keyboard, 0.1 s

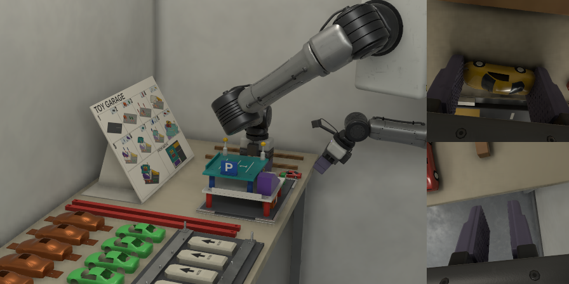R 351 704 1909, -55 82 19, 32 0 95, 23. L 147 711 1896, 1 100 0, 92 -1 -38, 67. Base. Camera 724, 1 31 95, 100 -2 0

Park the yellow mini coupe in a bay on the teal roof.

L> r5 x4
